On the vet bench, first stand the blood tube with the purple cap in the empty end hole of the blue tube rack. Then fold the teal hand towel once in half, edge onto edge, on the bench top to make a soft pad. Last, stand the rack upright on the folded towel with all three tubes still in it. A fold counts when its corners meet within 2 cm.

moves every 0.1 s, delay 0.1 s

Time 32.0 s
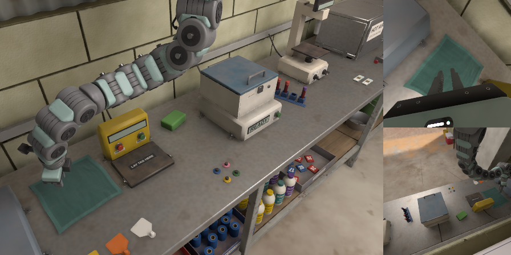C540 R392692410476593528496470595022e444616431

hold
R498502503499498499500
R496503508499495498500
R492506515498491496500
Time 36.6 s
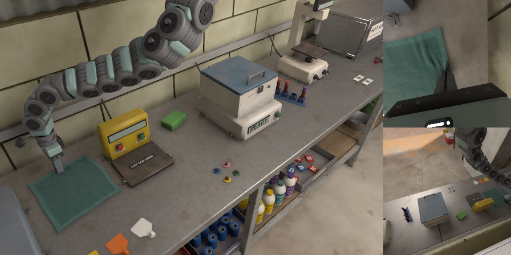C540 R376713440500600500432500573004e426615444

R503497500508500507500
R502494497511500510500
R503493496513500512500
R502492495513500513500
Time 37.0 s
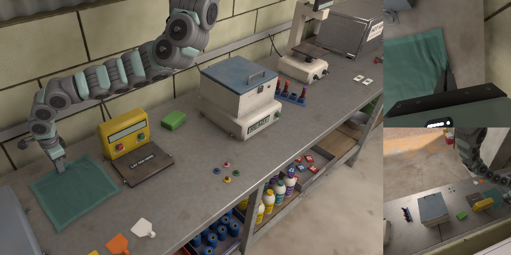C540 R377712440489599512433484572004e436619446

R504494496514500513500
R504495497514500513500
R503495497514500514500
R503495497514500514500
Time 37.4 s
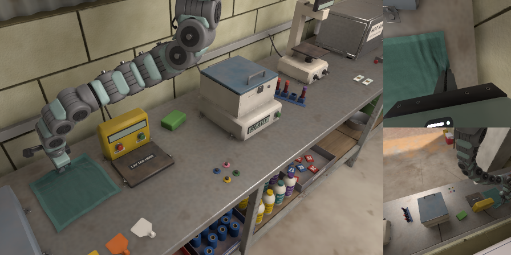C540 R378709439471590532439457566004e444624443

R503495495515500513500
R503495495515500513500
R505495494515500513500
R508494492514500513500
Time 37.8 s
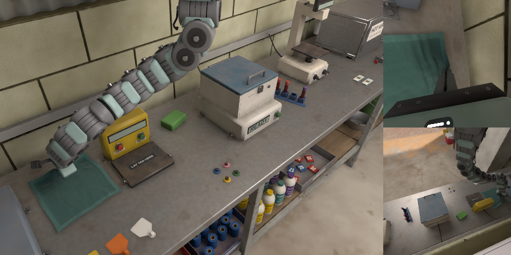C540 R380707437455575548449434555004e452629432

R518489482510500509500
R529486471506500505500
R533489463502499501500
R535496459500498499500e516498479
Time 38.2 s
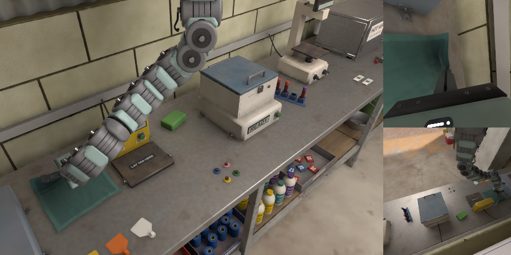C540 R388702427446563556457422546004e460632424

R534501462499497498500
R533504464498497497500
R533505466498496496500
R532506466498495497500
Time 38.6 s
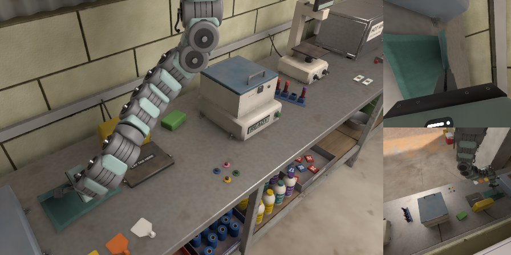C540 R403703411446566552453425546004e467633417

R529507472498496498500
R525506476498497498500
R517504483499497498500
R511502489
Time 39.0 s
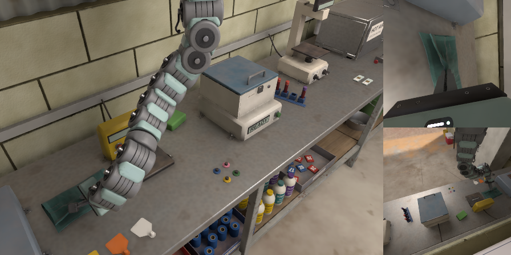C540 R414705400445569547448428545004e473634412

R505501495500499499500
hold
hold
hold
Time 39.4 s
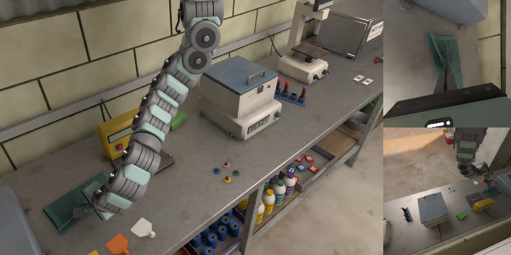C540 R416705398445570546447428545004e474634412

R502500498500498500500
R503501497500497500500
R504505495500496500500
R504509495500496500500
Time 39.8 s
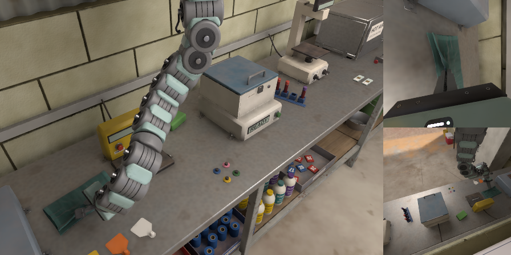C540 R417706396443570544445428543004e475635412

R504509496500497500500
R502508498500499500512
hold
hold
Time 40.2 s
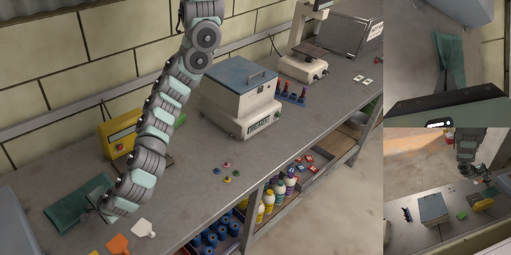C540 R418709395442569543444428541004e477636411

hold
hold
hold
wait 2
R502496498
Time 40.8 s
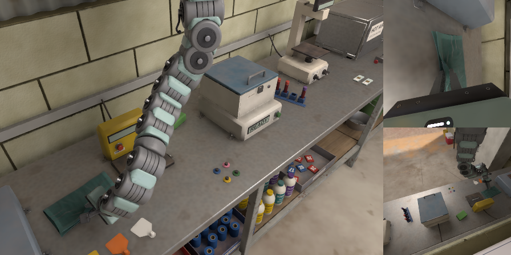C540 R418709395442570543444428541016e477636411

R505491495500500500540
R510487489499501499540
R513484482497502499540
R517486471494505497540
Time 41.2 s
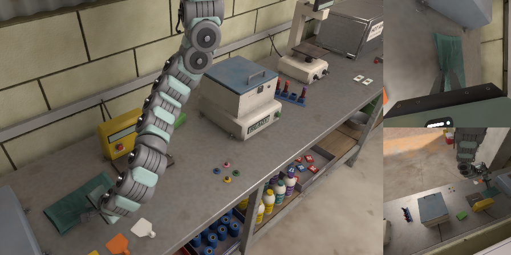C540 R421705392443571542444429543018e477634410

R520491464491508495537
R522492458489511494500
R523493458489511494500
R522493457489511494500
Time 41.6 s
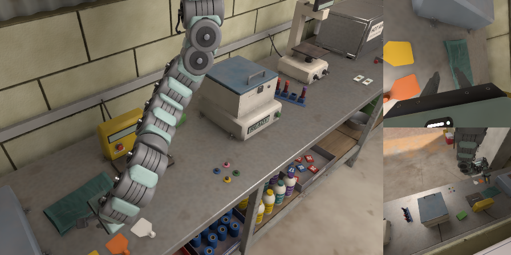C540 R430701377453580538446440558054e480628397

R520493460489510495500e503482473
R518493465490508496500
R515496474493506496500
R510498482495504497500
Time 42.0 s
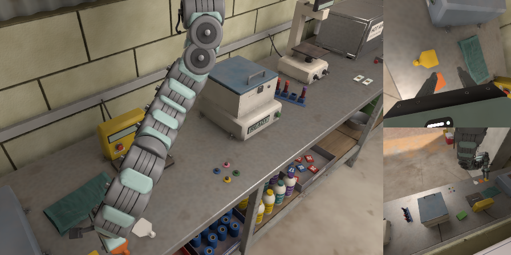C540 R438698361463587532451453573060e481622387

R505498488496503498500
R502499496
hold
hold
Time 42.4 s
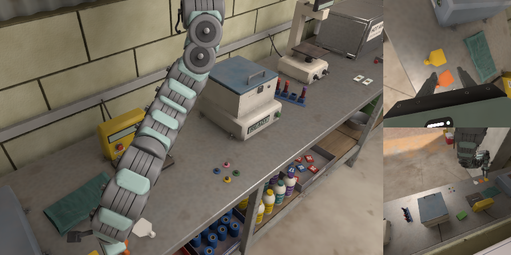C540 R440697356467590529453457577060e481621386

hold
hold
B499500499
B494502497
B487504493
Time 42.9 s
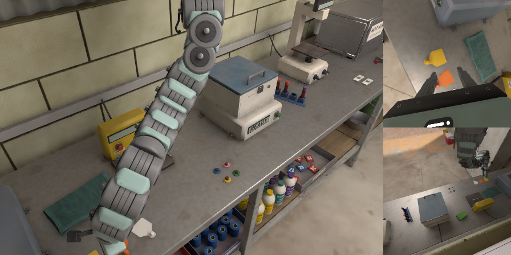C540 R440697357467590529453457577060e482621386

B479506489
B472508485
B466510482
B460511479
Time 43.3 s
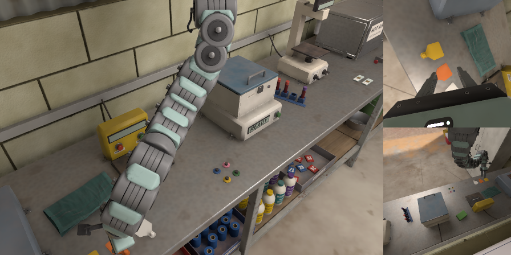C540 R448697362468590531456457579060e490621390

B455513475
B450515473
R500500499 B446517471
B442518469
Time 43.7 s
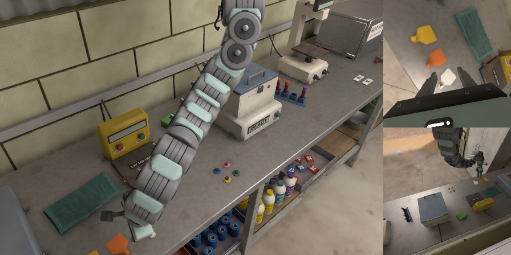C540 R462697372471590533463457583060e507621395

B439519466
B437519465
B435520465
B434521464
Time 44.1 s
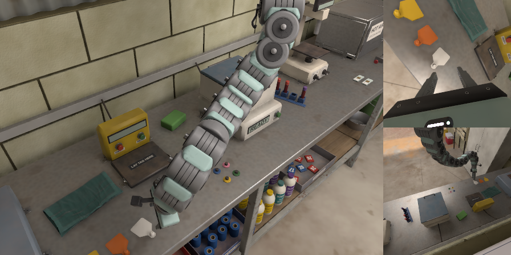C540 R481697382475590536472457586060e528621400

B434521464
B434520464
B435520465
B437520466
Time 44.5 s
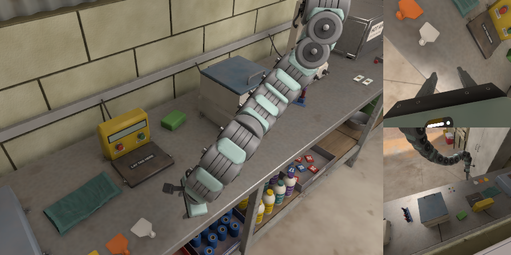C540 R503697390479590539482457589060e551621403

B440519467
B443517468
B447516471
B451514474
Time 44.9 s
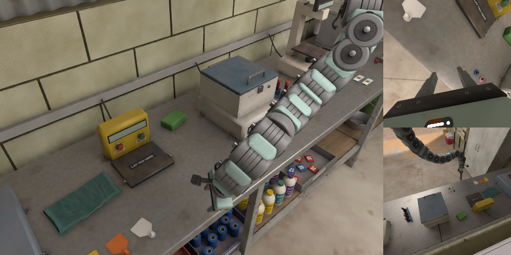C540 R522697395483590541491457590060e572621404

B456513476
B462511479
B468510483
B474508486
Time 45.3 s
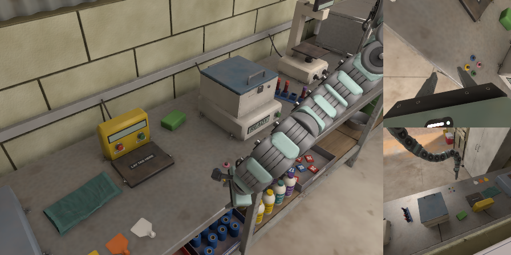C540 R535697397486590542497457590060e586621403

B481505489
B488503493
B494501497
B495498495
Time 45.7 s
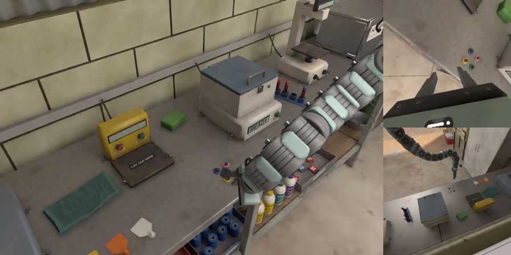C540 R540697398487590542499457590060e590621402

B489493486
B479487473
B469482461
B460478450
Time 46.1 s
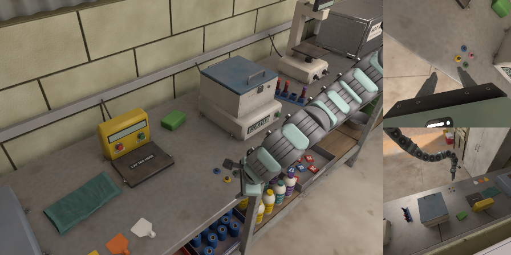C540 R546697413490590543506457590060e596621413

B453475442
B448472436
B445471432
B444470431
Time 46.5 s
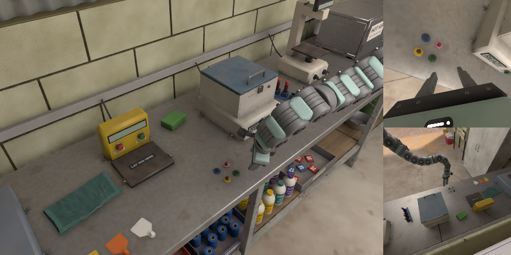C540 R566697447499590544523457587060e616621437

B444471431
B446472433
B451474438
B457476445
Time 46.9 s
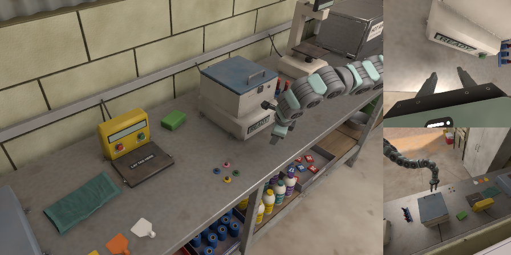C540 R595697478508590543541457581060e642621458

B463480454
B471484464
B481489476
B491494488
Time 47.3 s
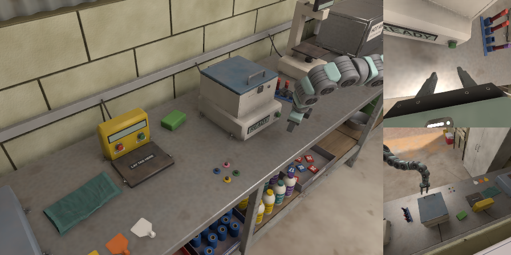C540 R614698493513590542550457575060e658621468

hold
hold
hold
hold
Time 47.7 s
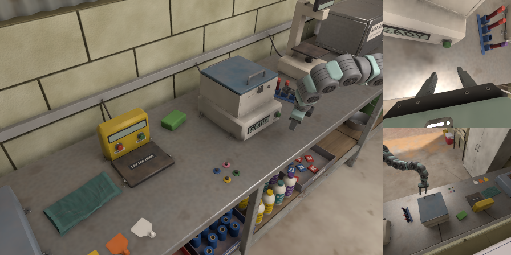C540 R615697493513590542551457575060e659621468

R500500501
R502499505499500500500
R504498513498500501500
R507496526496501502500
R510494535493501502500
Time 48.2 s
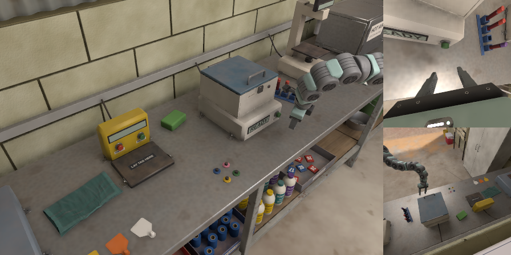C540 R616697497512591540551459576060e662622475

R511491542492501502500
R514492546492502502500
R514492547491502503500
R512491548491502503500
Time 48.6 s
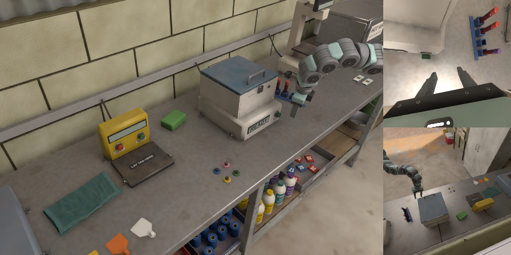C540 R621693515509595530554470579060e670621497

R512491548491501503500e517487550
R513492547491501503500e518479551
R514491548492502502500e517479545
R512489547492502503500e515483539
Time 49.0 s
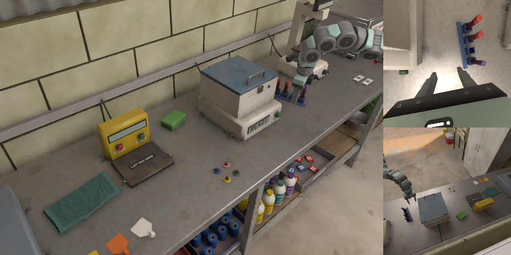C540 R627690536506598517557483581060e677614517

R512490546491501503500e512486536
R513492547491501503500
R511502542493501503500
R510516535494502502500
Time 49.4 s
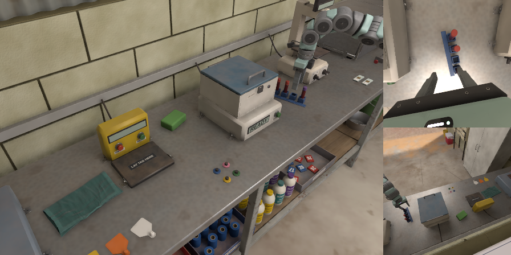C540 R632686555502600504559496581060e680609530

R505528520
R502535506
R500531499
R500523499
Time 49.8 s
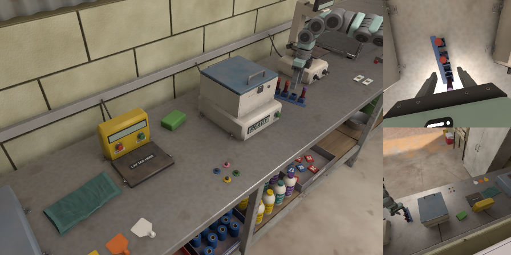C540 R634698562501600499560501580060e676612530

R500513500
R500506499
R499502500
hold
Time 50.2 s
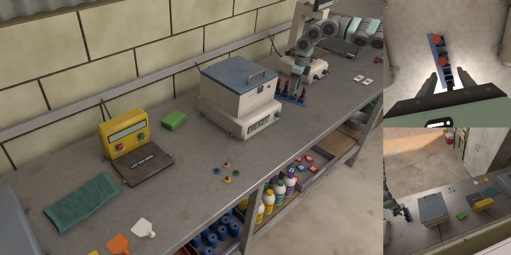C540 R634703563500600500560500580060e674613529

hold
hold
hold
R500505499
R501510499
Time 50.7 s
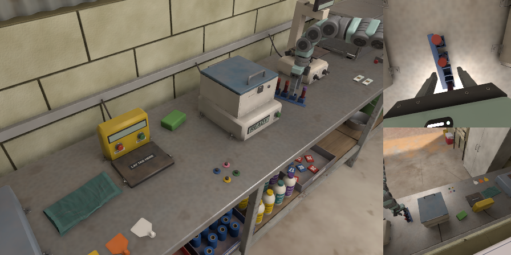C540 R634703563500600500560500580060e674613529

R501516499
R501518500e490502495
R501515499
R499509500
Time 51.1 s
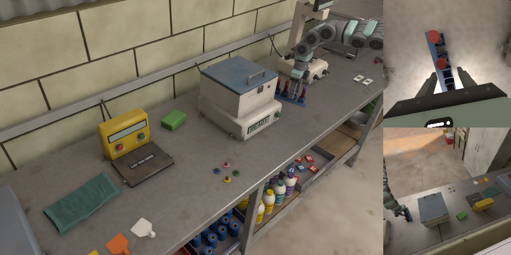C540 R634710562500600500560500580060e671614527

R502506501500499500500
hold
R500500500
hold
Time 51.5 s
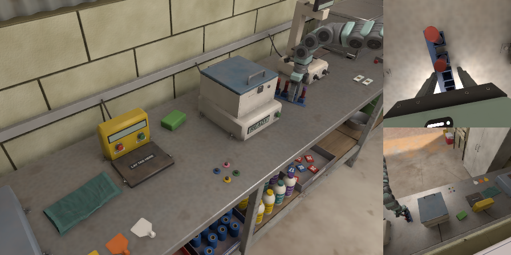C540 R634712562500600500559500581060e670615527

hold
R500500500500500500495
hold
hold
hold
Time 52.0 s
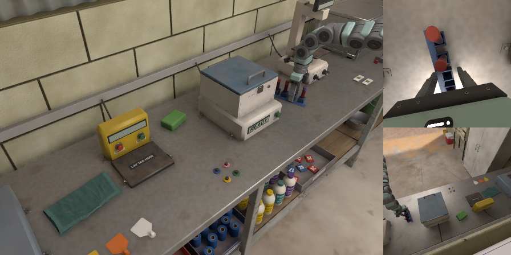C540 R634712562500600500559500581055e670615527

R500500500500500500495
hold
R500500500500500500495
hold
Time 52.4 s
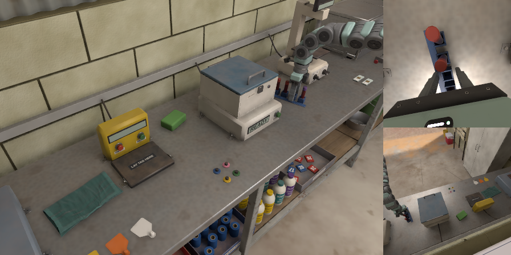C540 R634712562500600500559500581045e670615527

R500500500500500500495
hold
R500500500500500500495
hold
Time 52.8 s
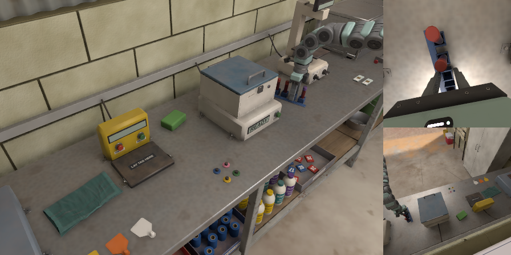C540 R634712562500600500559500581035e670615527

R500500500500500500495
hold
R500500500500500500495
hold
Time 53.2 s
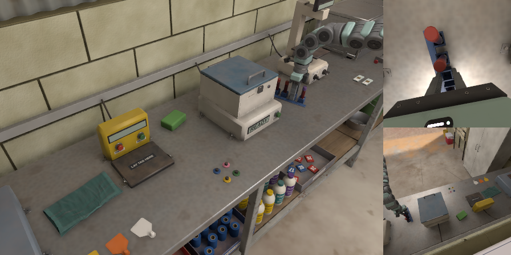C540 R634712562500600500559500581030e670615527

hold
hold
hold
hold
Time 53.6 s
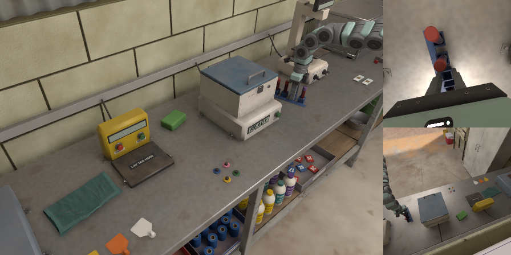C540 R634712562500600500559500581029e670615527

R500497500
R500494500
R501489499
R502484497500499500500
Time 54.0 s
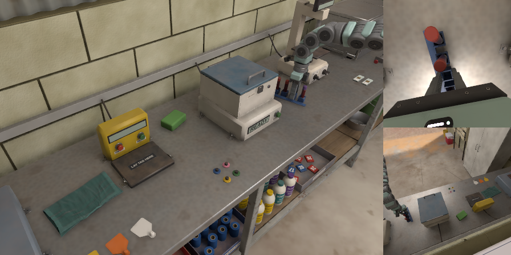C540 R634709562500600500559500581029e672615527

R502483491500496500500
R505486482500493500500
R508490473500490500500
R511493466499488500500
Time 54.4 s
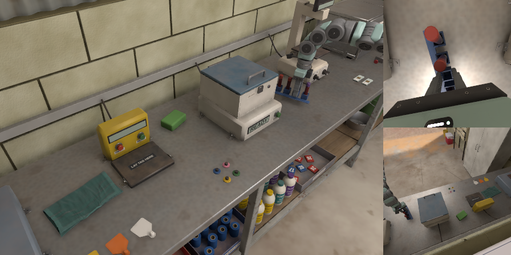C540 R637703555500600501551499586029e683617528

R511494459498486500500
R514495454498484500500
R515495452499482500500e526505492
R515493452499482500500e522502492
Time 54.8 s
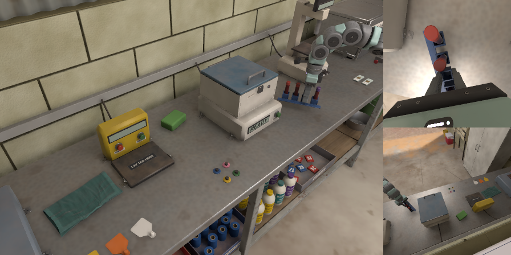C540 R642700536499600501530499595029e696621525

R515493454499483499500e518501491
R513494457499484499500e514495494
R511495462499486500500e510495495
R508495468499488500500e507494496
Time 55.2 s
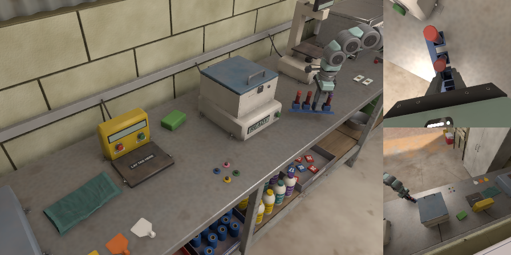C540 R648698518500600501507499600029e703620521

R507496474499490500500e504492499
R505497480499492500500e502494499
R503497486499495500500
R501498492499497500500
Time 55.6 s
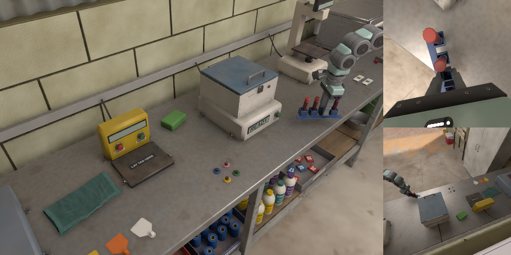C540 R651696509500600500495500600029e704618520

R500499497
hold
hold
hold
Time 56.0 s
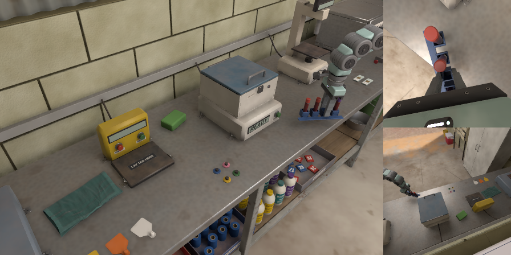C540 R651696508500600500494500600029e704618520

hold
B501501501
B504507506
B510517515
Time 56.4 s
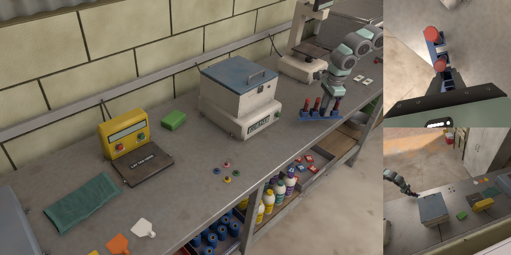C540 R650696507500600500493500600029e702618520

B517529525
B522540533
B526547539
B528551542
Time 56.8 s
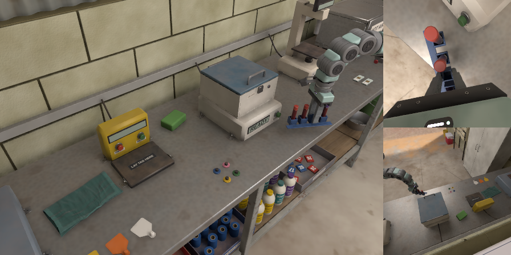C540 R627696491500600500483500599029e678618508

B528552543
B526549541
B523542536
B519533528
